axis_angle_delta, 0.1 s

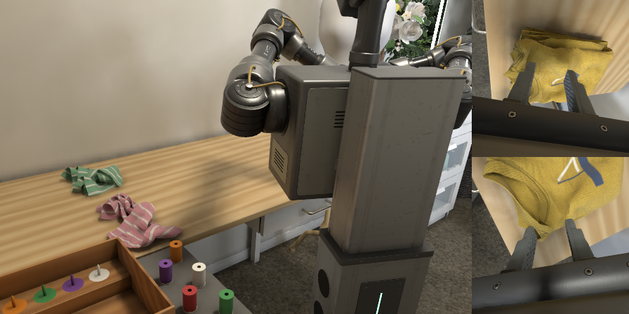R 481 -192 898, 28 34 -90, 86 32 39, 40. L 422 -64 902, 43 0 -90, 80 46 38, 40. Base. Camera -765 460 1392, 90 -20 -39, -20 -98 4

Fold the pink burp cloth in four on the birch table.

right position: 0.3 -0.4 2.7; rotation: -0.22 0.78 -0.58 5.1
left position: 0.0 1.8 3.0; rotation: -0.13 0.97 -0.21 3.4
base: 0.0 0.0 0.0
